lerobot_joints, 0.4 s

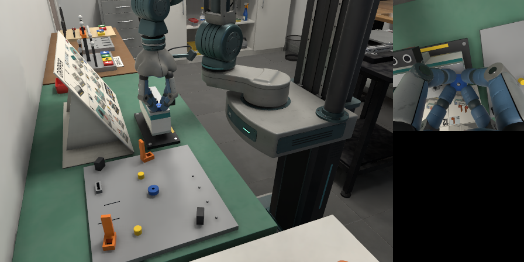R joints 49 -74 -8 132 0 56 -8, 401 -18 977, 0 0 -100, 84 54 0, 18, tips 0 -18 157, 19 0 157, 0 19 157, -19 0 157. Torso joints 591. Base. Camera 576 738 1359, -30 -79 -53, -93 36 -1
{"j1.pos": 48.8, "j2.pos": -73.8, "j3.pos": -8.3, "j4.pos": 132.1, "j5.pos": 0.2, "j6.pos": 56.2, "j7.pos": -7.8, "grip.pos": 11, "thumb_x.pos": 0.0, "thumb_y.pos": -18.2, "thumb_z.pos": 156.7, "index_x.pos": 18.7, "index_y.pos": 0.0, "index_z.pos": 156.7, "middle_x.pos": 0.0, "middle_y.pos": 19.0, "middle_z.pos": 156.5, "ring_x.pos": -18.6, "ring_y.pos": 0.0, "ring_z.pos": 156.9, "t1.pos": 591.0, "forward.pos": 0.0, "left.pos": 0.0, "turn_left.pos": 0.0}

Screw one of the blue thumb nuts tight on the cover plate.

{"j1.pos": 48.3, "j2.pos": -73.2, "j3.pos": -8.4, "j4.pos": 132.2, "j5.pos": 0.2, "j6.pos": 56.4, "j7.pos": -3.0, "grip.pos": 2, "thumb_x.pos": 0.0, "thumb_y.pos": -1.4, "thumb_z.pos": 147.9, "index_x.pos": -6.9, "index_y.pos": 0.0, "index_z.pos": 141.9, "middle_x.pos": 0.0, "middle_y.pos": -6.7, "middle_z.pos": 140.7, "ring_x.pos": 8.1, "ring_y.pos": 0.0, "ring_z.pos": 140.2, "t1.pos": 591.0, "forward.pos": 0.0, "left.pos": 0.0, "turn_left.pos": 0.0}
